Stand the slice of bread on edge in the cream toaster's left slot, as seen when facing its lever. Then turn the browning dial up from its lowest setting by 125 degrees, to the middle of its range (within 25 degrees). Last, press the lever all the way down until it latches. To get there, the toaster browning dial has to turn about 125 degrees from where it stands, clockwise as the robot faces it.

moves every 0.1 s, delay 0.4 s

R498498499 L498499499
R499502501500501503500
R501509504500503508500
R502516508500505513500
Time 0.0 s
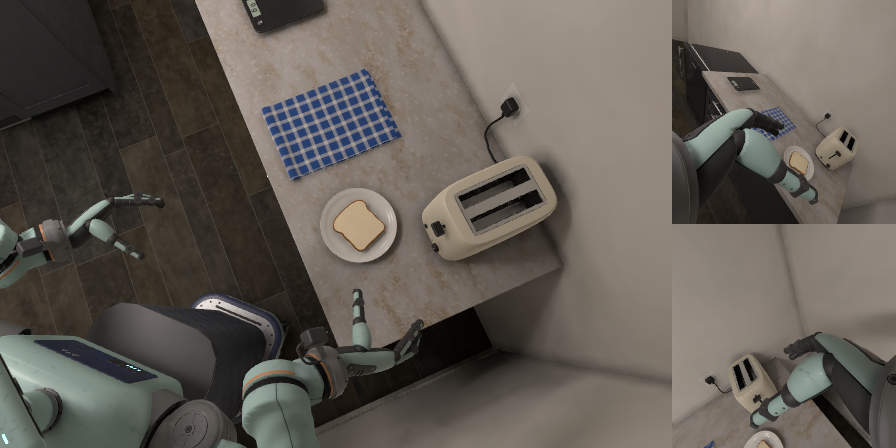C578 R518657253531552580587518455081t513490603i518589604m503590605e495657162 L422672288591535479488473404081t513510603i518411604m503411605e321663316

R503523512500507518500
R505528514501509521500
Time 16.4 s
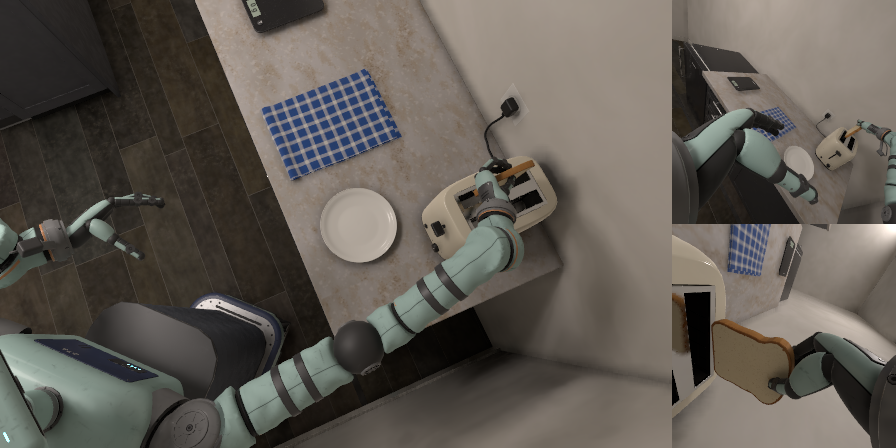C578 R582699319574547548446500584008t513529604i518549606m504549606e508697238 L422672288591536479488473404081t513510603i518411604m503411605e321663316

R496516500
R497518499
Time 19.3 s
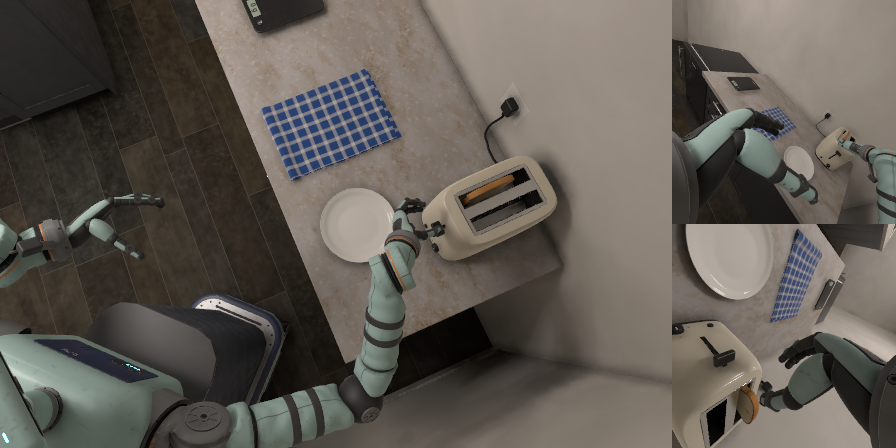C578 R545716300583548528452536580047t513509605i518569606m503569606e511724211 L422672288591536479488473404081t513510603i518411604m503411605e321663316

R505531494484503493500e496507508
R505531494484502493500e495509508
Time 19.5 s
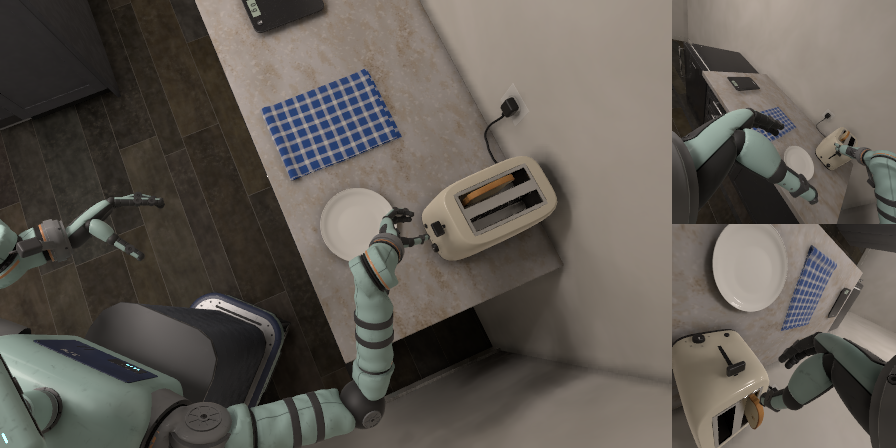C578 R541720296586547521455548576047t513509605i518569606m503569606e511724209 L422672287591535479488473404081t513510603i518411604m503411605e321663316

R505530494485502493500
R504529494485502494500
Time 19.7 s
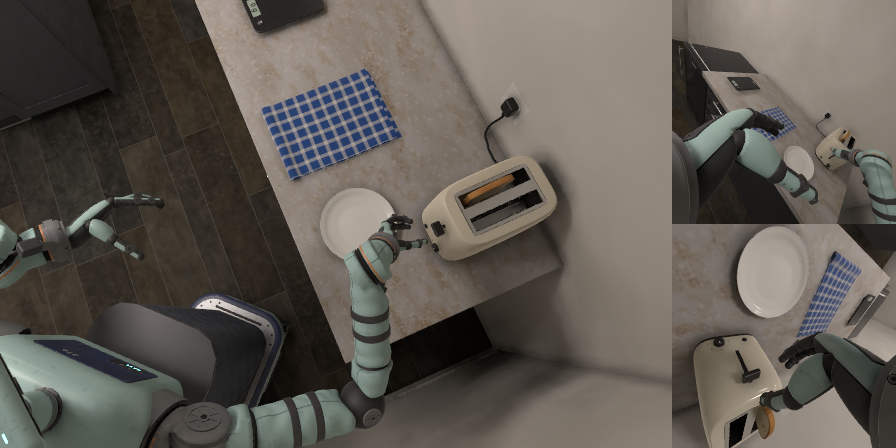C578 R542727295589544514459560569047t513509605i518569606m503569606e511724210 L422672288591536479488473404081t513510603i518411604m503411605e321663316

R503524495488502495500
R502517497491501496500
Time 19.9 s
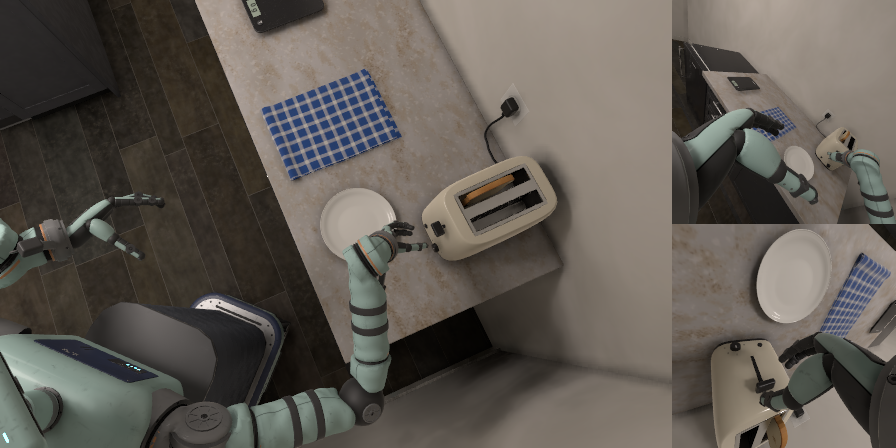C578 R543735293591541506464570562047t513509605i518569606m503569606e510725211 L422672288591536479488473404081t513510603i518411604m503411605e321663316

R501508498
hold
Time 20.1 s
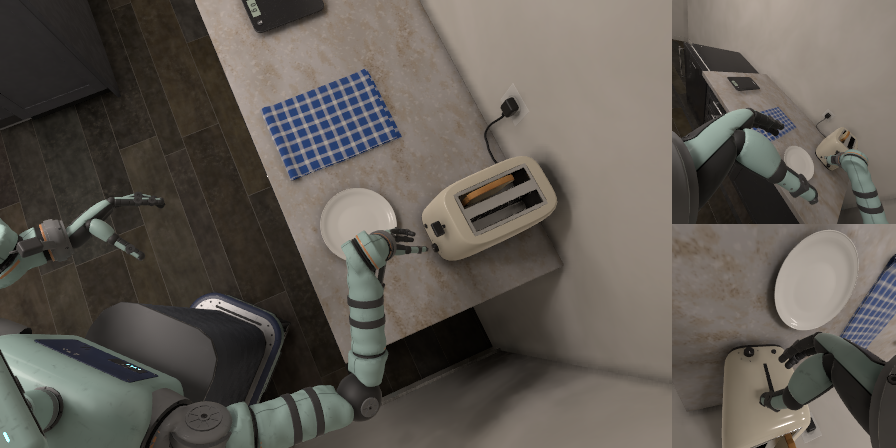C578 R545742292593537501469578554047t513509605i518569606m503569606e509727212 L422672288591536479488473404081t513510603i518411604m503411605e321663316

hold
hold
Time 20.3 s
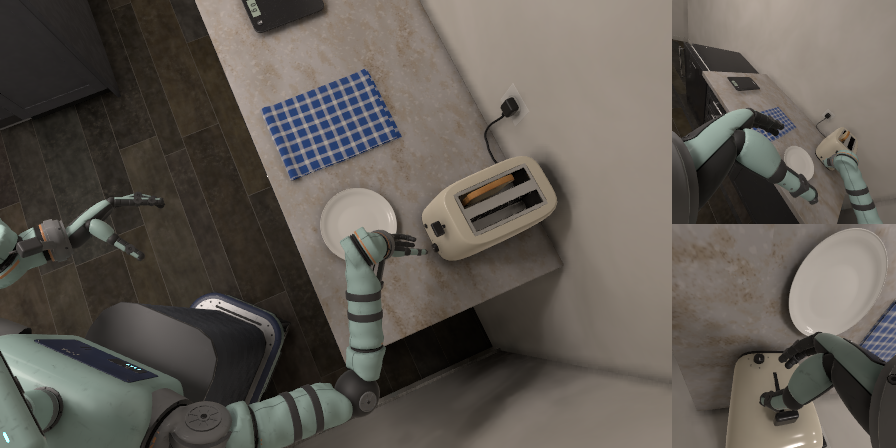C578 R546748291594533496473584546047t513509605i518569606m503569606e509728214 L422672288591536479488473404081t513510603i518411604m503411605e321663316

hold
hold
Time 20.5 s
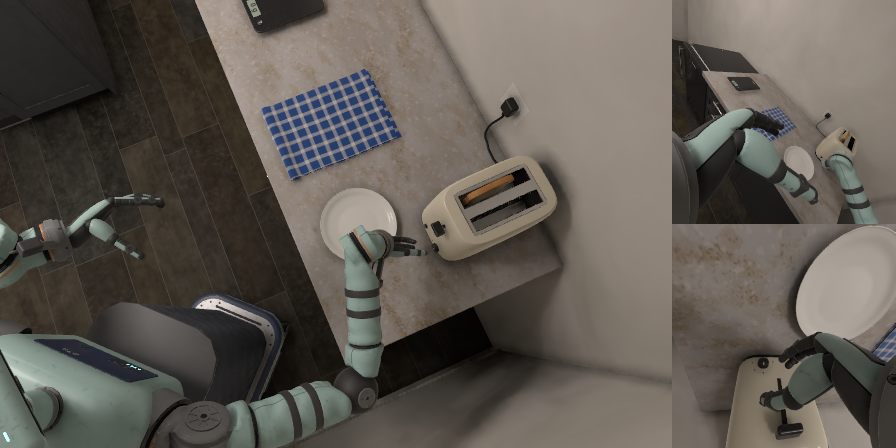C578 R546750290595531494474587543047t513509605i518569606m503569606e508729215 L422672288591536479488473404081t513510603i518411604m503411605e321663316

R500498499
hold
hold
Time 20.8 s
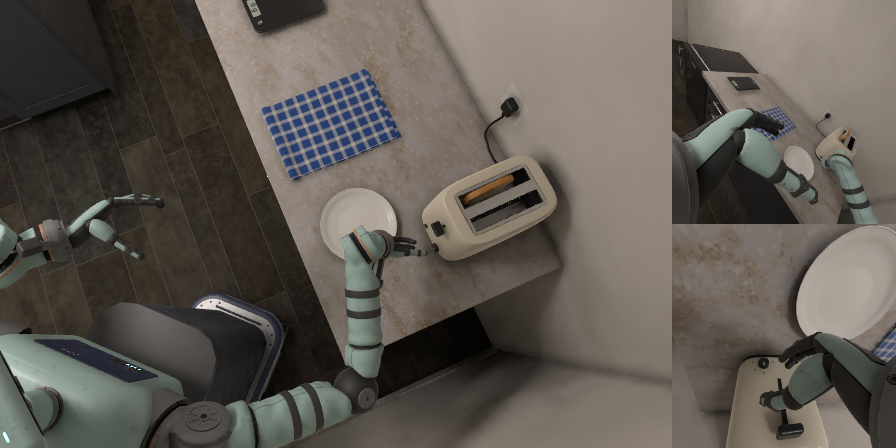C578 R546750290595531494474587543047t513509605i518569606m503569606e508729215 L422672287591536479488473404081t513510603i518411604m503411605e321663316

hold
Ri500502500
Rt500495501i499507501m500491496
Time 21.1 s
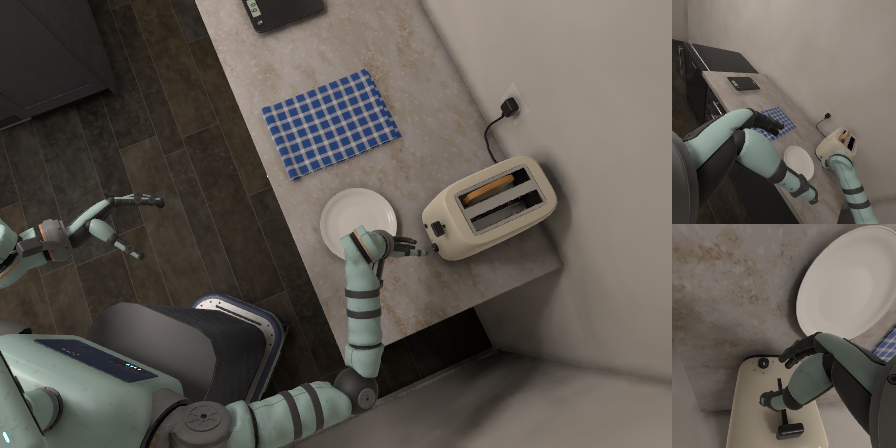C578 R547750290595531494474587543047t513509605i518569606m503569606e508729215 L422672288591536479488473404081t513510603i518411604m503411605e321663316

Rt500488500i497513500m500477484
Rt500484499i496516498m501472469
Rt500485498i496513497m502478467
Rm501489476
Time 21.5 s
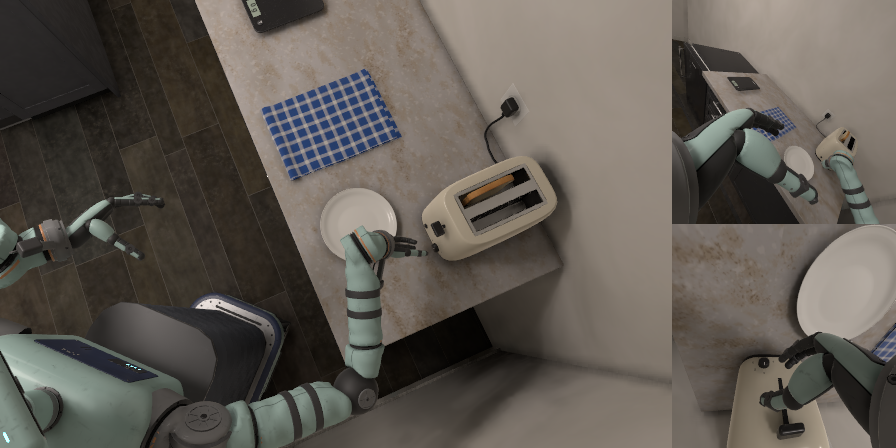C578 R547750290595531494474587543048t513509605i518569606m503569606e508728215 L422672288591536479488473404081t513510603i518411604m503411605e321663316

Rt500496499m501496489
Rm500498494
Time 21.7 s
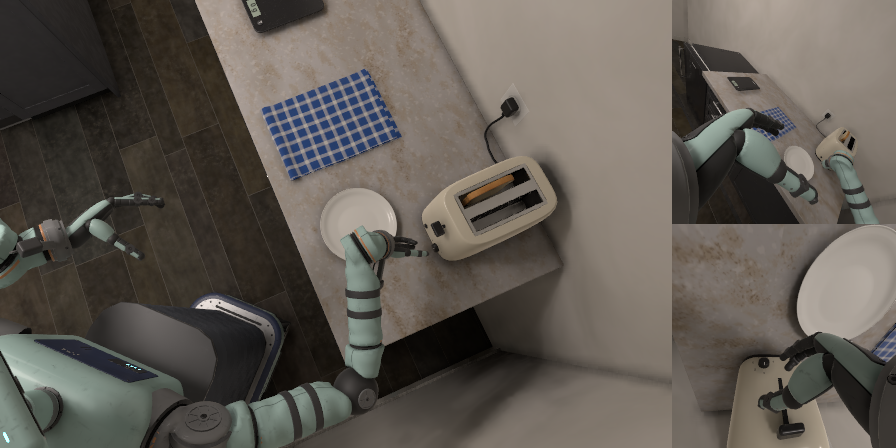C578 R547750290595531494474587543051t513504605i517576606m503559600e508728215 L422672288591536479488473404081t513510603i518411604m503411605e321663316

Rm500500496
hold
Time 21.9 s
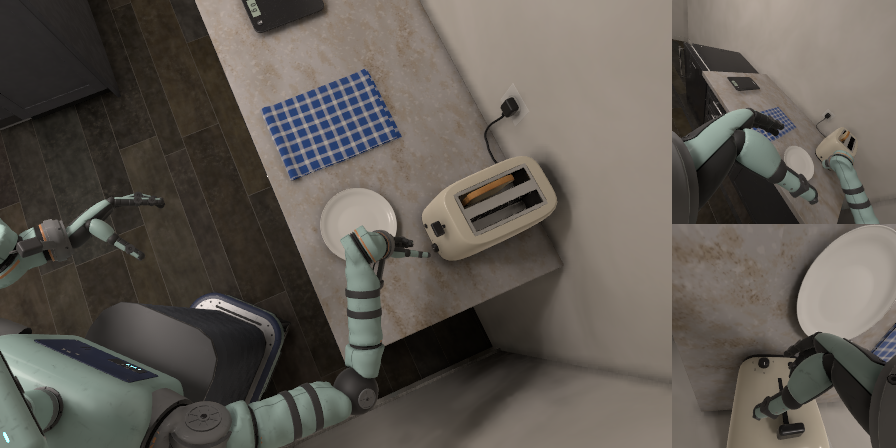C578 R547750290595531494474587543057t513494604i514586605m504540577e508728215 L422672288591536479488473404081t513510603i518411604m503411605e321663316

hold
R503506504494501497500t500506501i500493502
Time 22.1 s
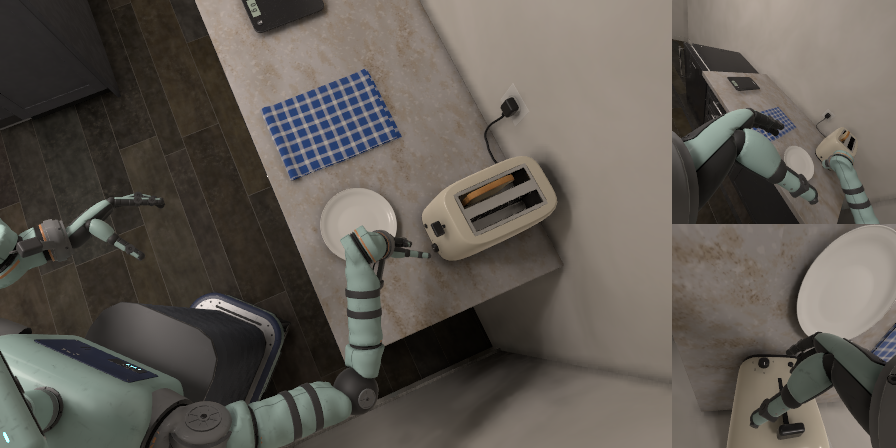C578 R547750290595531494474587543061t513490603i513589604m505536567e508728215 L422672288591536479488473404081t513510603i518411604m503411605e321663316

R507514508488502495500t500512501i500486502
R509518511486502494500t500515501i500483502
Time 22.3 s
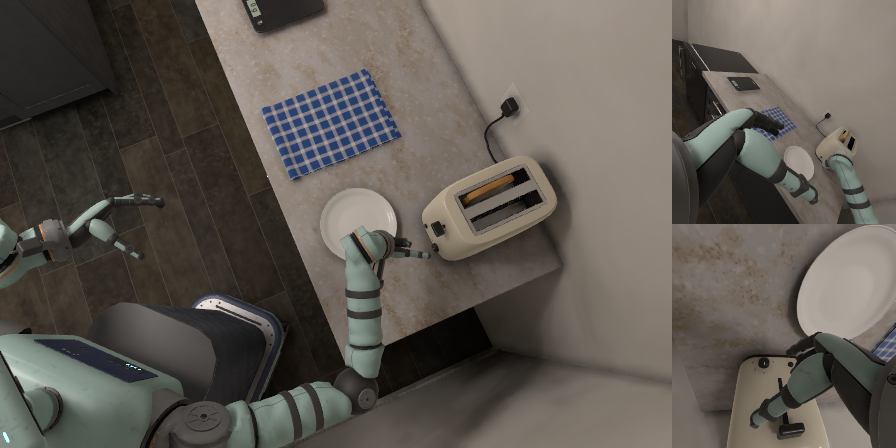C578 R547750290595531494474587543060t513490603i513589603m505536563e508728215 L422672288591536479488473404081t513510603i518411604m503411605e321663316

R510519512485502493500t500512500i500487500
R509519511485502493500t500511500i500490500
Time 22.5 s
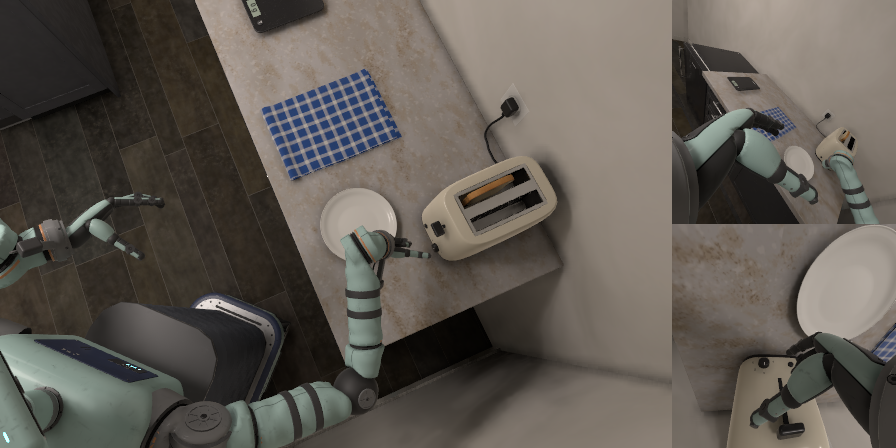C578 R547750290595531494475587542060t513490603i513589604m505536563e508728215 L422672287591536479488473404081t513510603i518411604m503411605e321663316

R508519510486502493500t500512500i500490500
R507516507489502494500t501513499i501491499m500500499
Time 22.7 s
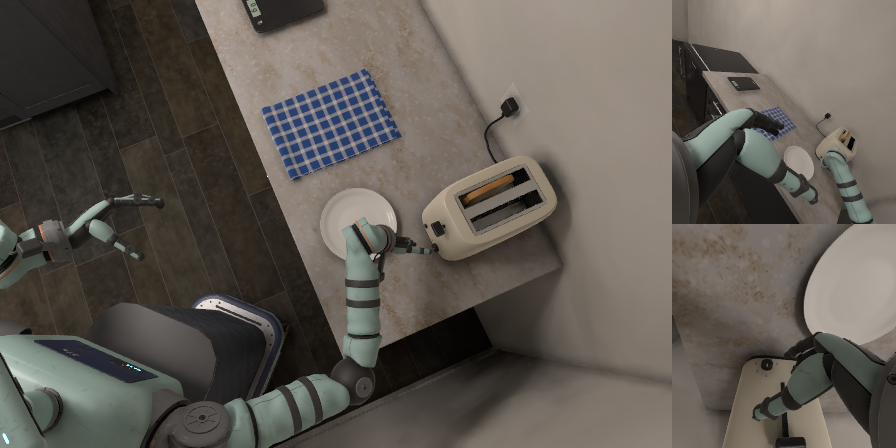C578 R550754292596526489479592533047t513498605i513579606m505537563e507729220 L422672287591536479488473404081t513510603i518411604m503411605e321663316

R505513503492501496500t500500499i500499500m500500499
R505510499t500502500i500499500m501500500
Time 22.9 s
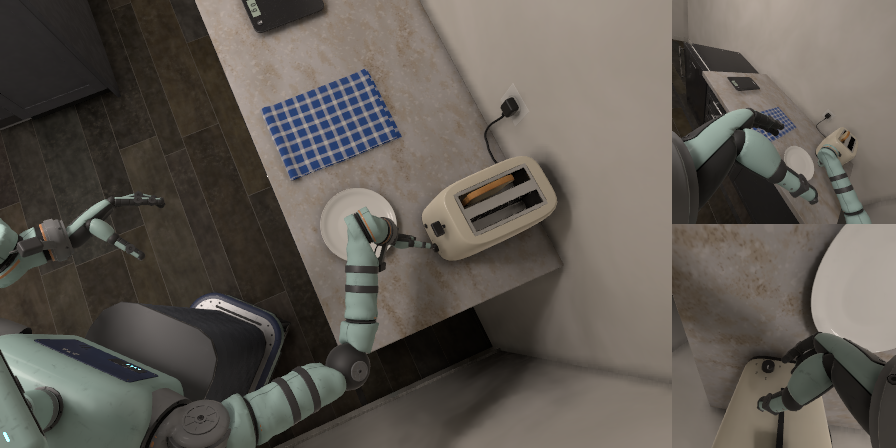C578 R552759295597519484484596522036t513505605i513571606m505537563e504729226 L422672288591536479488473404081t513510603i518411604m503411605e321663316

R506507496498500499500t500510498i501487497m500500499
R507504494t500501501i500499500m500500501
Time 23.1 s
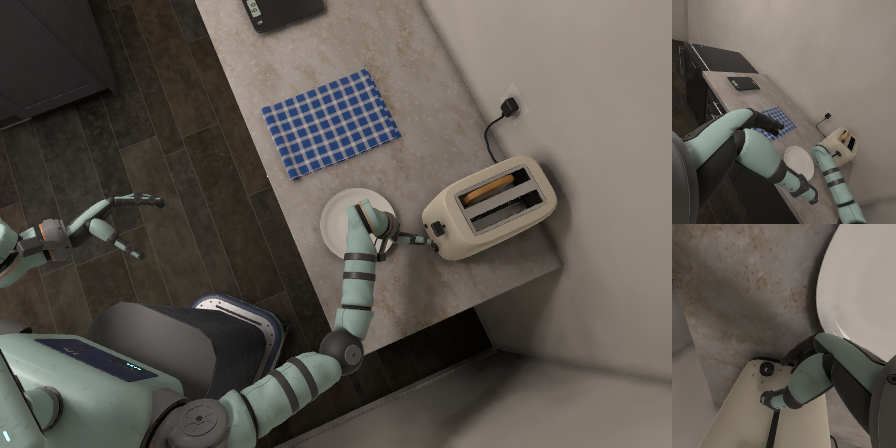C578 R554763297597513481489599512026t513512605i513565606m505537563e501729233 L422672288591536479488473404081t513510603i518411604m503411605e321663316

R507501493t500499500
R506500493m500500501
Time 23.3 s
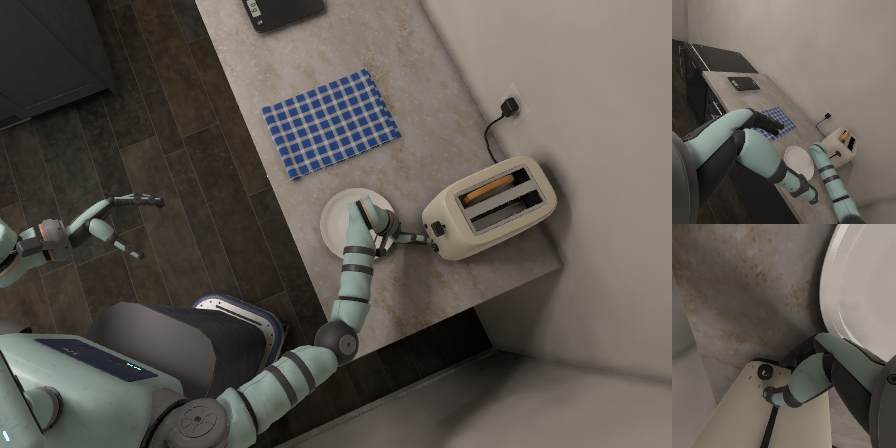C578 R556766298597509480492599507023t513515604i513563605m505537562e499728238 L422672288591535479488473404081t513510603i518411604m503411605e321663316

R505499493t500498500
hold
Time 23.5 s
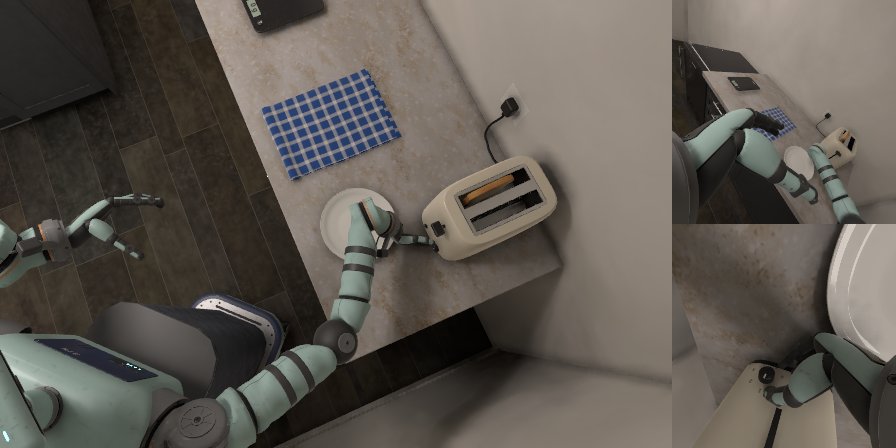C578 R558768296597509479492600506013t513520604i514556604m505536562e499728238 L422672288591536479488473404081t513510603i518411604m503411605e321663316

hold
hold
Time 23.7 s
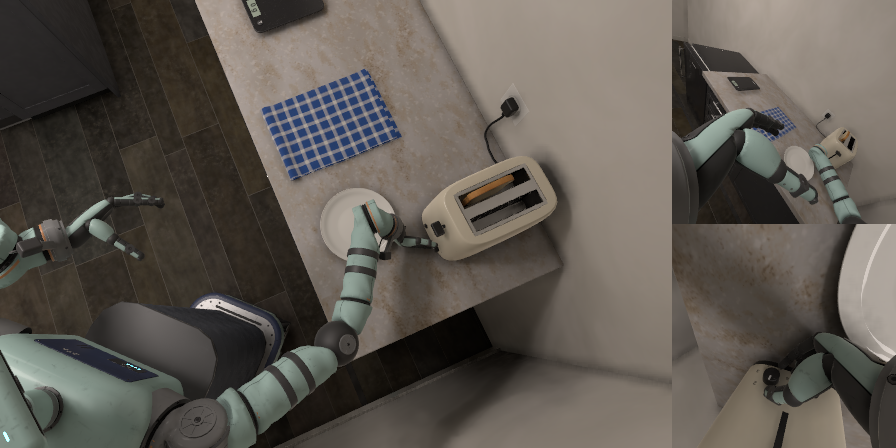C578 R559768295597509479492600506019t513517604i513561605m505536563e499728238 L422672288591536479488473404081t513510603i518411604m503411605e321663316

Rt500505500i500495500
hold
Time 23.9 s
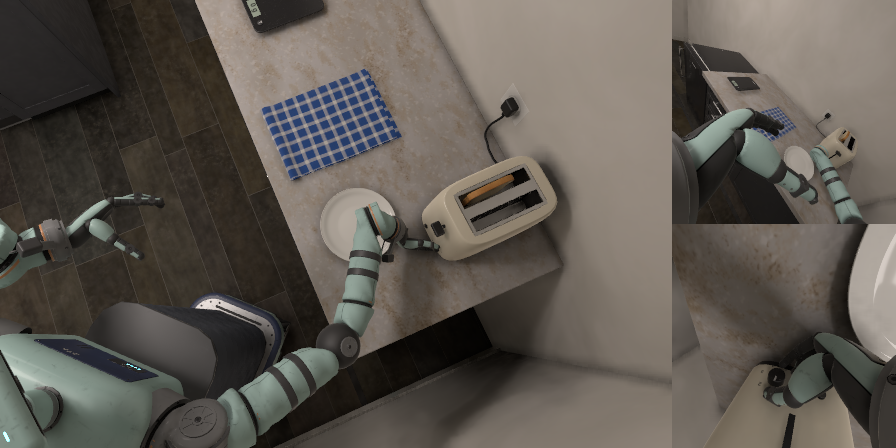C578 R560769294597509479492600506021t513516604i513563605m505536563e500728236 L422672288591536479488473404081t513510603i518411604m503411605e321663316

Rt500505500i500495500
Rt500504500i500495500
Rt500503500i500495500
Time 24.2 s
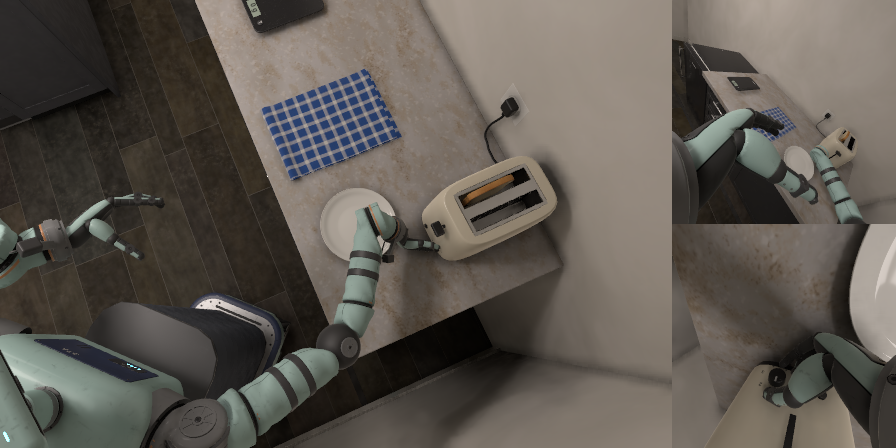C578 R560769294597509479492600506021t513516604i513563605m505536563e500728236 L422672288591536479488473404081t513510603i518411604m503411605e321663316

Rt500503500i500495500
Rt500504500i500500499
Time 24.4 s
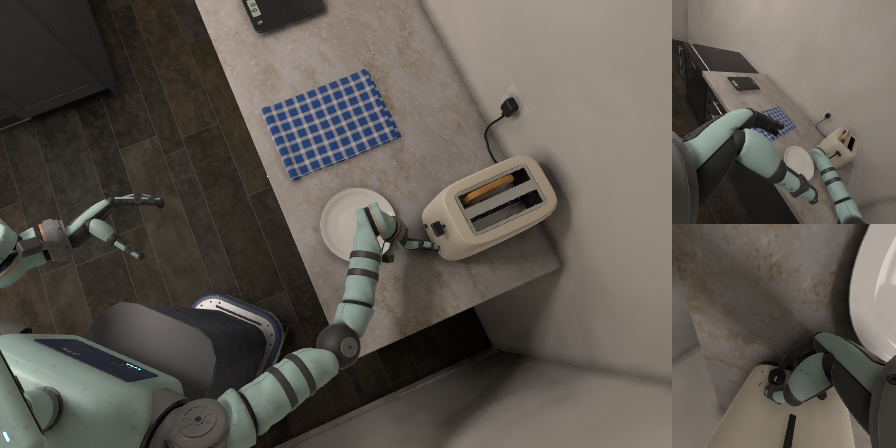C578 R560769294597509479492600506015t513520604i513559605m505536563e500728236 L422672288591536479488473404081t513510603i518411604m503411605e321663316

Rt499500500i500497499
Rt500506498i501490497m500500499
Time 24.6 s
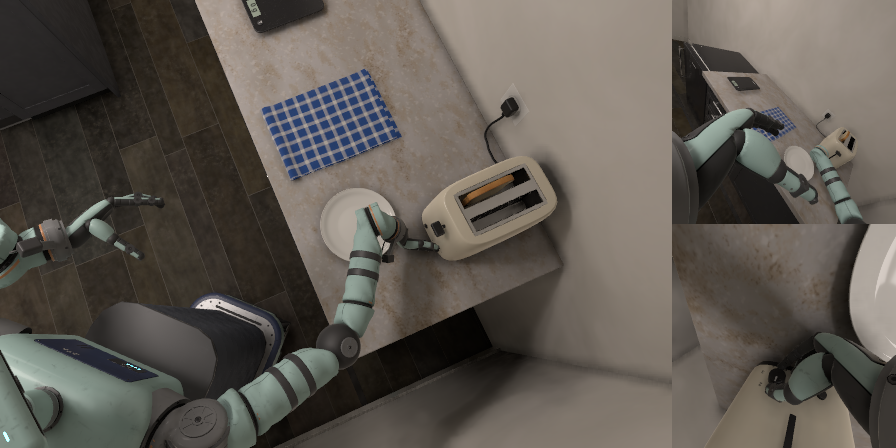C578 R560769294597509479492600506012t513522604i513557606m505536563e500728236 L422672288591536479488473404081t513510603i518411604m503411605e321663316

Rt501513496i502483495m500500497
R499498499t502518494i503479493
Rm500500497
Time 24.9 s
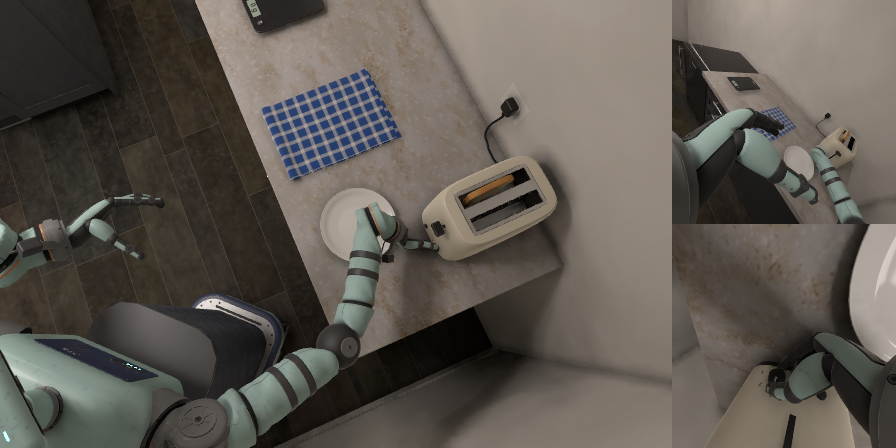C578 R560769294597509479492600506011t513523605i513556606m505536563e500728236 L422672288591536479488473404081t513510603i518411604m503411605e321663316

R499497499504501502500i503481493m500500497
R499497499510503506500
R499496499514505508500m500500497
R499496499515506508500
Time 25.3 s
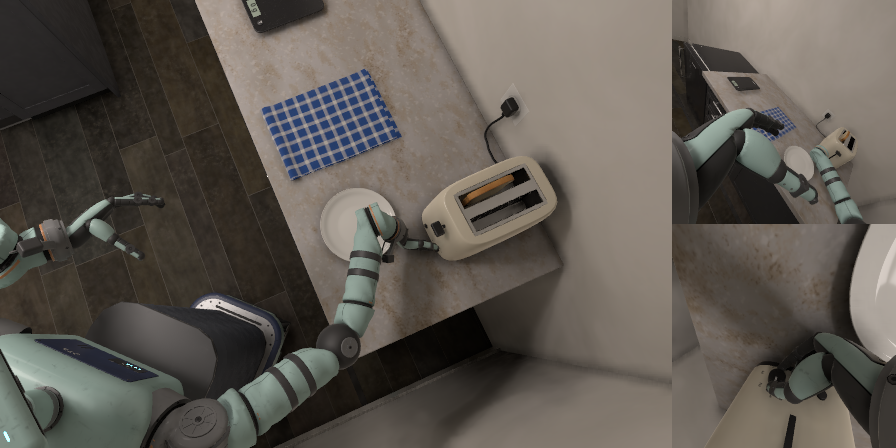C578 R560769294597509479492600506009t513524604i513554605m505537560e500728236 L422672288591536479488473404081t513510603i518411604m503411605e321663316

R499496499515506509500
R500496499515505510500m500500498
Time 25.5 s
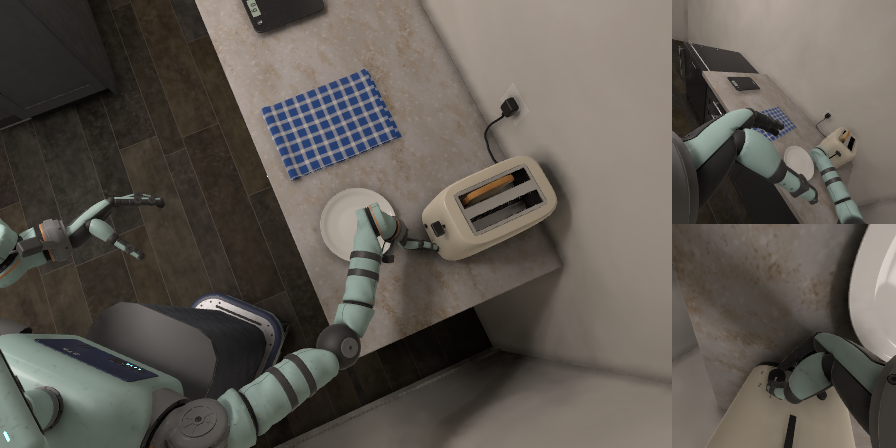C578 R560769294597511479491599508008t513524604i513554605m505537559e500728236 L422672288591536479488473404081t513510603i518411604m503411605e321663316

R500496499515504509500
R500496499516503509500
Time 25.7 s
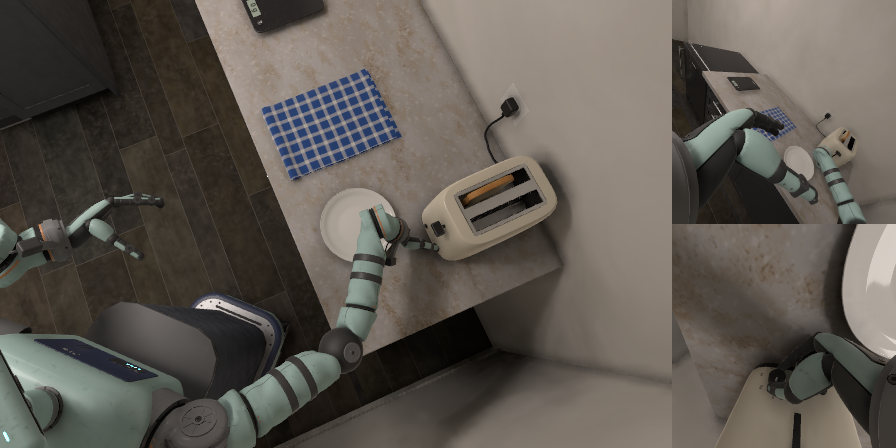C578 R560769294595519477486597519008t512524604i513554605m505537557e501728234 L422672288591535479488473404081t513510603i518411604m503411605e321663316

R500496498516502509500m500501498
R499497498517501508500
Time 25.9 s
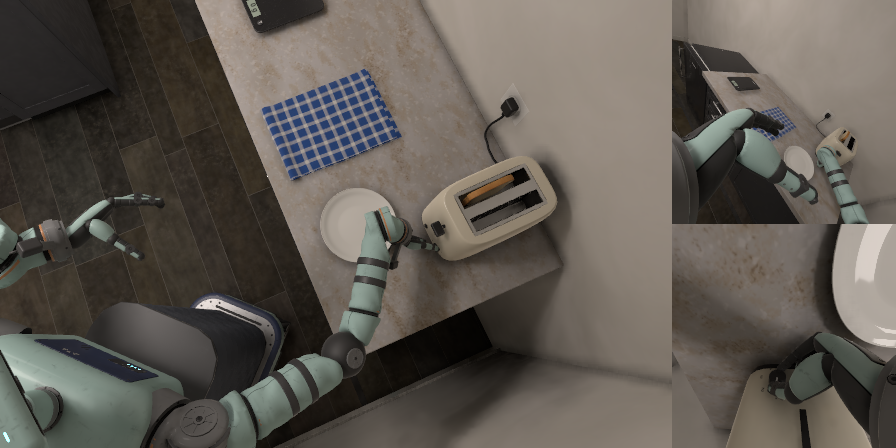C578 R560769294593528475480593531008t511524604i513554605m505537556e503728231 L422672288591536479488473404081t513510603i518411604m503411605e321663316

R499497498517501508500
R500497497517500508500
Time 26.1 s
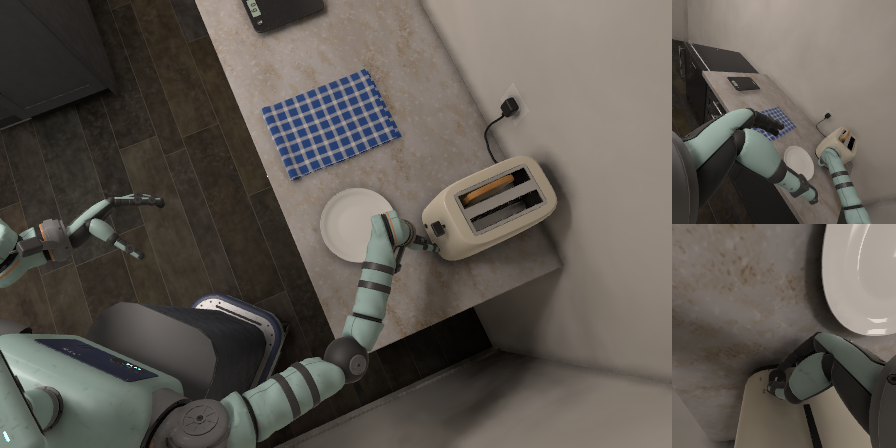C578 R560769294590537476475587542008t512524604i513554605m506537555e504728229 L422672288591535479488473404081t513510603i518411604m503411605e321663316

R500497498517500508500
R500497498517500508500
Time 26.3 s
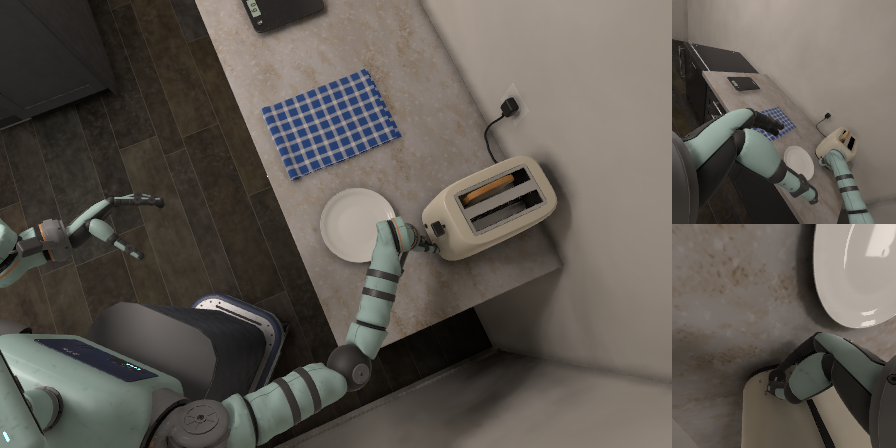C578 R560768294587546480470580553008t512524604i513554605m506537554e505728225 L422672288591535479488473404081t513510603i518411604m503411605e321663316

R500497497517500507500
R499497497516500507500
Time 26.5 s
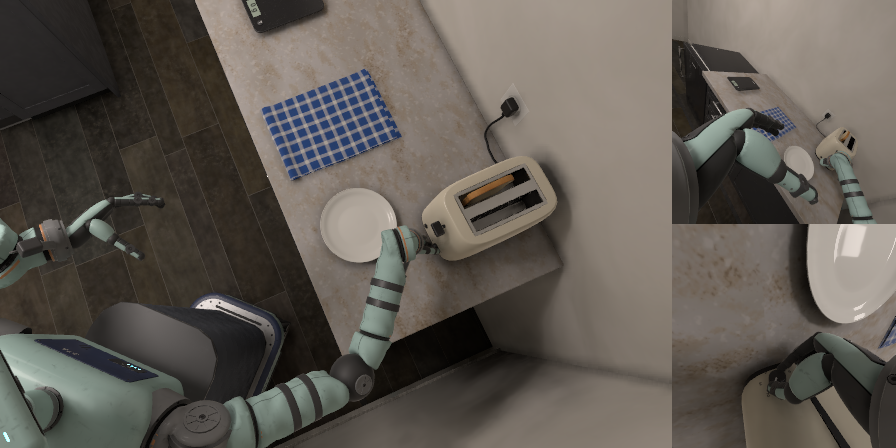C578 R560768294583553485466570563009t512524604i513553605m506538553e507729220 L422672287591536479488473404081t513510603i518411604m503411605e321663316

R500498497516499508500
R500498497517499508500
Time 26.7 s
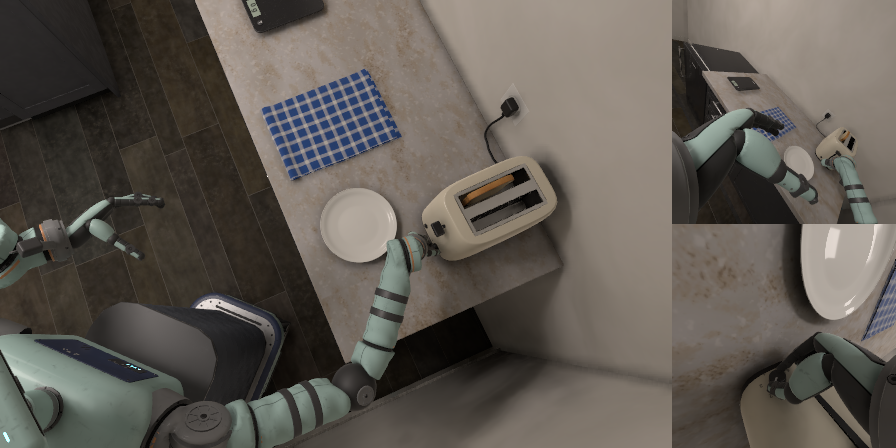C578 R560768294580559493463559572009t512524604i513553605m506538553e507730215 L422672288591536479488473404081t513510603i518411604m503411605e321663316

R500498497517500507500
R500498497517500507500
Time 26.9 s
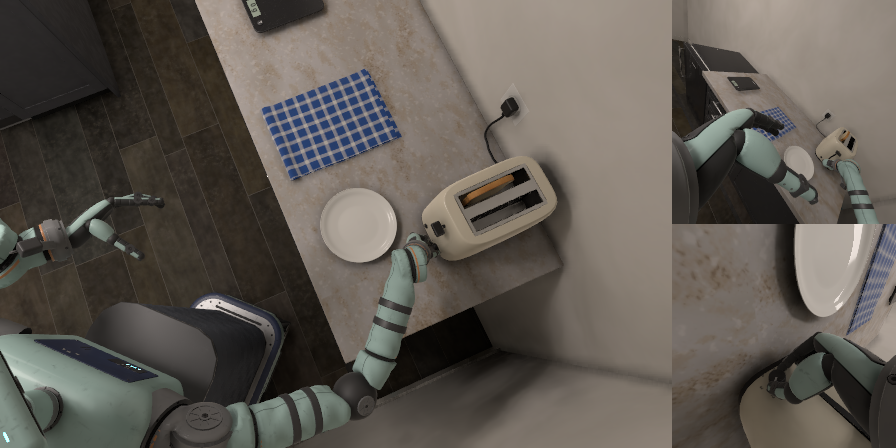C578 R560768294577564501460547579009t512524604i513553605m506538553e508731211 L422672288591536479488473404081t513510603i518411604m503411605e321663316

R499498497517500508500
R499499497517500508500
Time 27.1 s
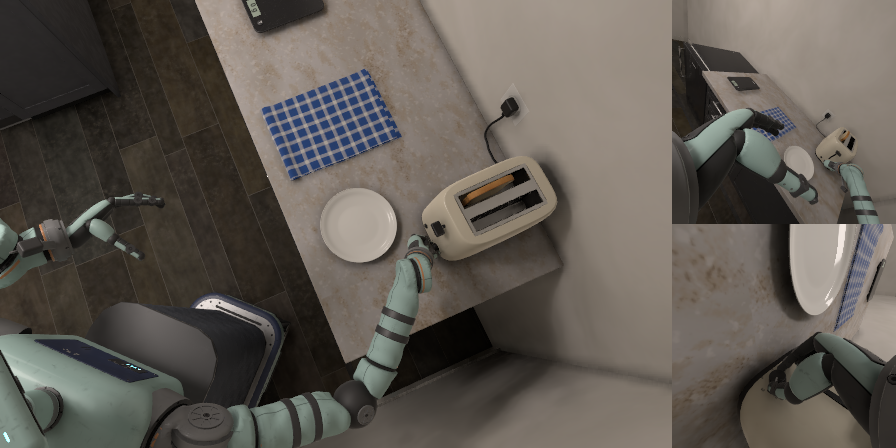C578 R560768294573568509457534583009t512524604i513553605m506538553e508732207 L422672288591536479488473404081t513510603i518411604m503411605e321663316

R500499497517500508500
R500499497517500507500
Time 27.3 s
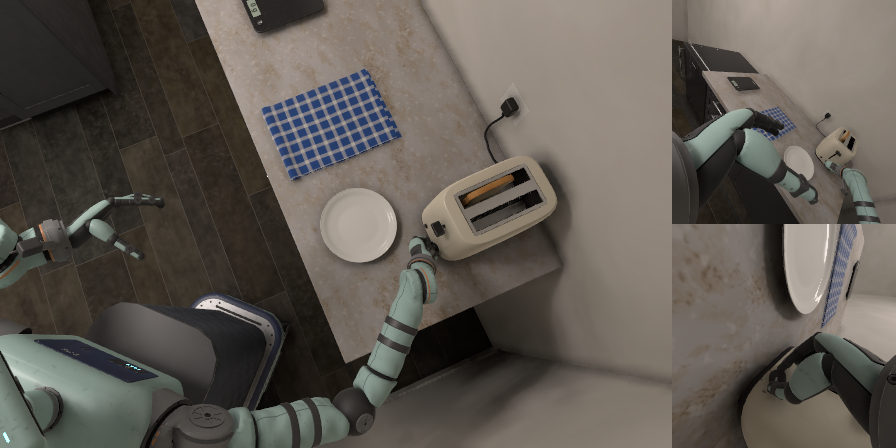C578 R561768294569570519455521587009t512524604i513554605m506538553e507734203 L422672288591536479488473404081t513510603i518411604m503411605e321663316

R500499497517500508500
R500499497516500509500
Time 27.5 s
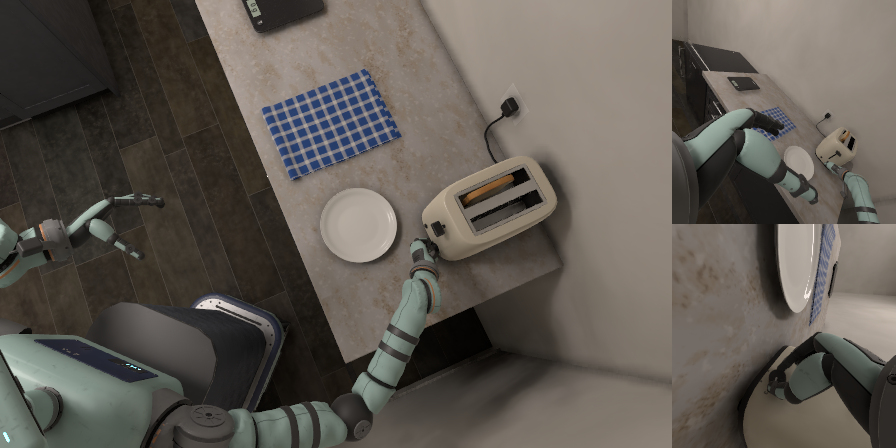C578 R561768293565571528455506589009t512524604i513554605m506538553e506736200 L422672288591536479488473404081t513510603i518411604m503411605e321663316

R500499498515499510500
R500499498514498511500
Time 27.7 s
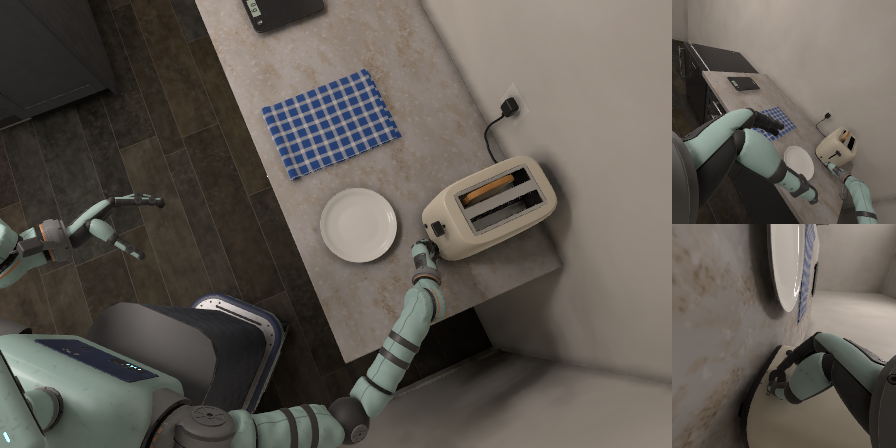C578 R561768293560571537455492589009t512524604i513554605m506538553e504739198 L422672288591536479488473404081t513510603i518411604m503411605e321663316

R500499498513497512500
R500499498512496513500
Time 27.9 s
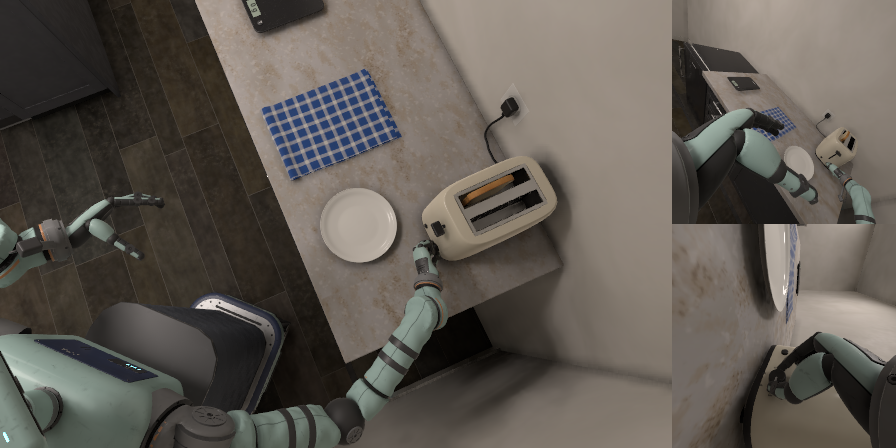C578 R561768293556569546456478587009t513524604i513554605m506538553e501742198 L422672288591535479488473404081t513510603i518411604m503411605e321663316

R500499498509497510500
hold
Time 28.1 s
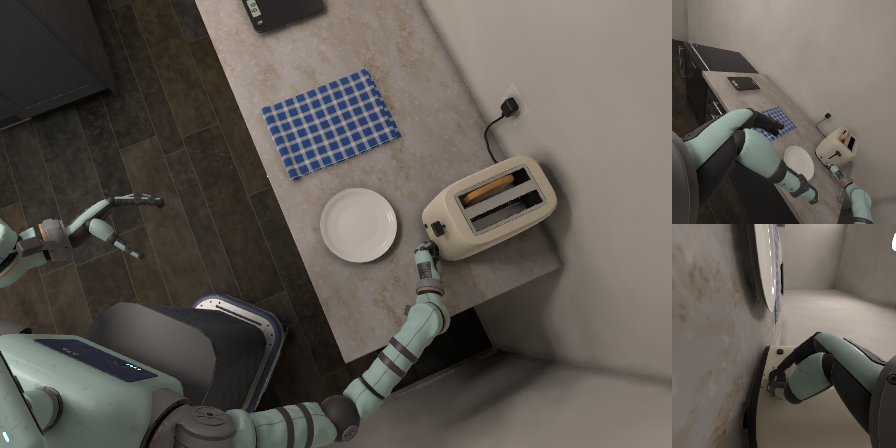C578 R561768293551567554457465583009t513524604i513554605m506538553e499745199 L422672288591535479488473404081t513510603i518411604m503411605e321663316

R498499499501499501500
hold
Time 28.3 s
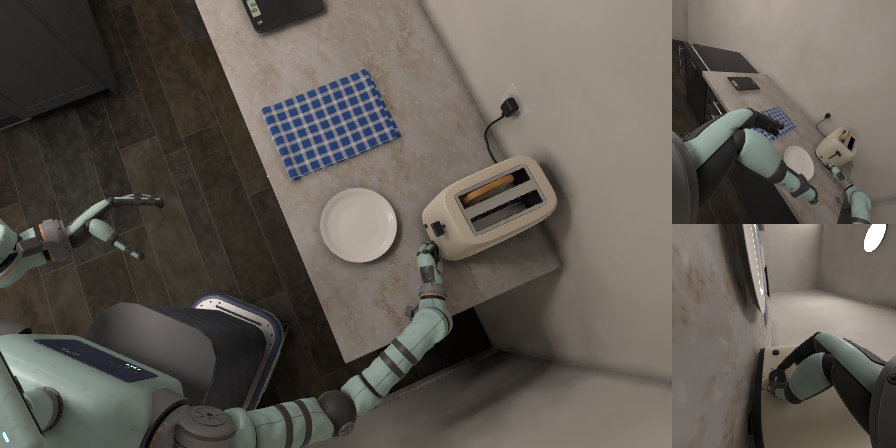C578 R561768293544565562460453578009t512525604i513554605m506538553e498746201 L422672288591535479488473404081t513510603i518411604m503411605e321663316

hold
Rt502508498i502490497
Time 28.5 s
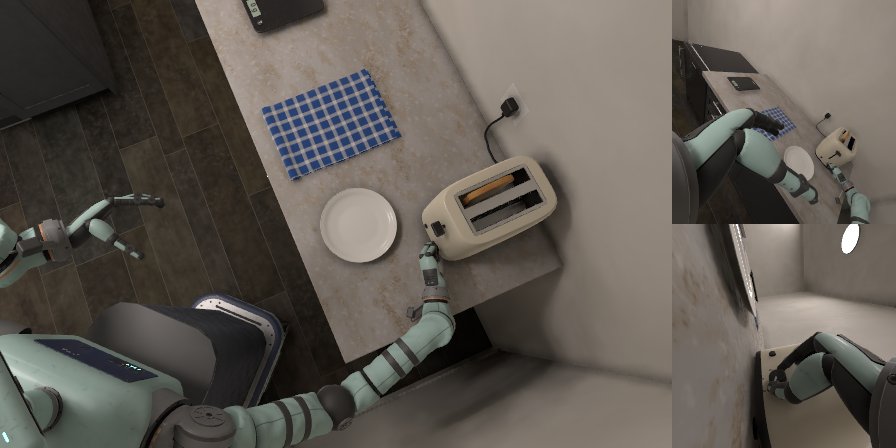C578 R561768293537563568462444573008t512525604i513554605m506538553e498746204 L422672288591535479488473404081t513510603i518411604m503411605e321663316

R497498498t501500500i500499500
R492496495t500499500i500501500
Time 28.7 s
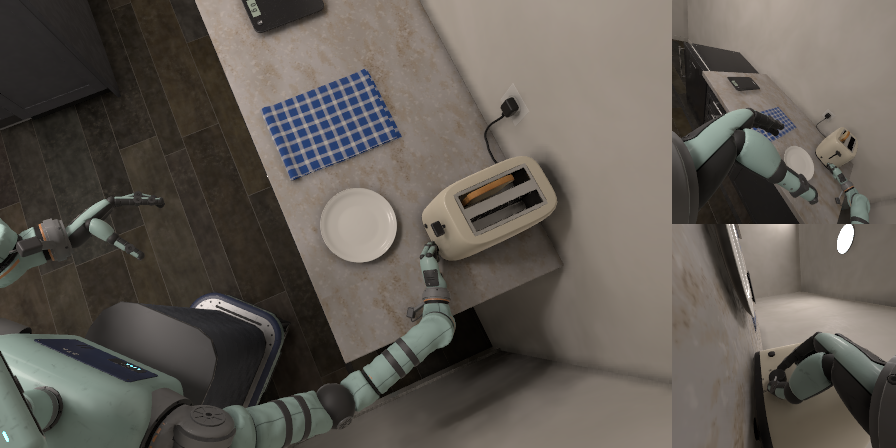C578 R561768293536563569462443573009t512525604i513554605m506538553e497747204 L422672288591535479488473404081t513510603i518411604m503411605e321663316

R488494492499500499500t500498500i500501500
R487491493496500498500t500498500i500501500
R487487495493500496500t500495500i500505500m500499502
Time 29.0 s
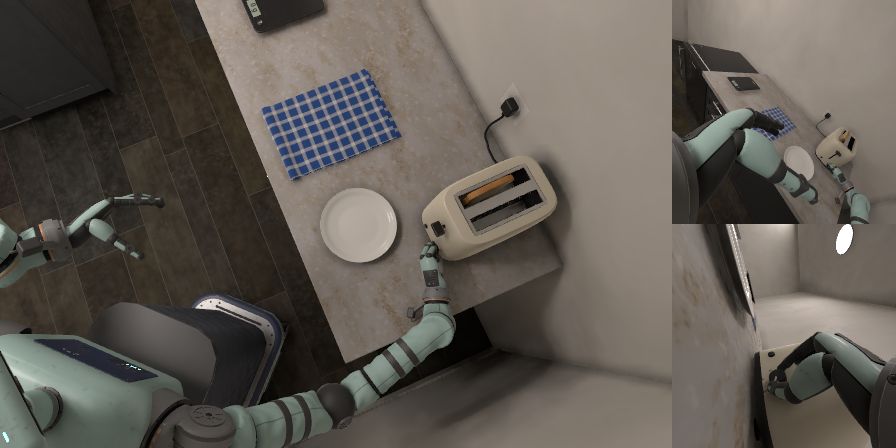C578 R561768293536563569462442573009t512525604i513554605m506538553e497747204 L422672288591535479488473404081t513510603i518411604m503411605e321663316

R488484499490501493500m500499506
R488482502487501491500m500498506
